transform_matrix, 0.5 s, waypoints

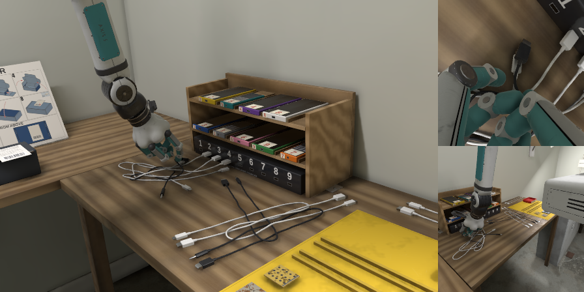R 572 255 33, 48 11 -87, 3 -99 -11, 22, tips 0 -23 146, -21 7 91, 12 16 147, 13 0 116, 11 -10 114. Base. Camera 159 -779 459, 45 82 -34, 86 -50 -7
matrix: 0.875 0.027 0.484 0.572 -0.029 -0.994 0.107 0.255 0.484 -0.107 -0.868 0.033; gripper: 0.022; thumb: 0.000 -0.023 0.146; index: -0.021 0.007 0.091; middle: 0.012 0.016 0.147; ring: 0.013 0.000 0.116; little: 0.011 -0.010 0.114
base: 0.000 0.000 0.000

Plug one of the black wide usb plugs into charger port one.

matrix: 0.926 -0.084 0.368 0.592 -0.094 -0.996 0.008 0.268 0.365 -0.042 -0.930 0.031; gripper: 0.024; index: -0.020 0.007 0.093; ring: 0.010 -0.015 0.099; little: 0.017 0.004 0.099
